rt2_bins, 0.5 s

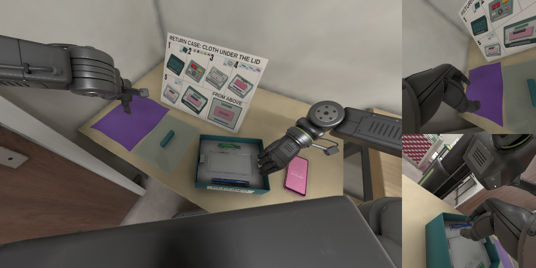R 240 -216 934, -5 33 -94, -55 78 30, 7, tips 13 25 105, 13 53 106, 6 36 62, -8 34 56, -18 33 50. L 467 175 1026, 2 18 -98, -100 -4 -3, 27, tips 12 -12 104, 12 -66 105, 5 -36 62, -9 -34 55, -18 -33 50. Base. Camera 122 -9 1350, 54 -7 -84, -12 -99 0

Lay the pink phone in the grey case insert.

0 129 88 127 108 134 58 232 128 128 128 128 128 128 128 128 128 128 128 128 128 128 128 128 128 128 128 128 128 170 128 128 128 128 128 128 128 128 128 128 128 128 128 128 128 128 128 128
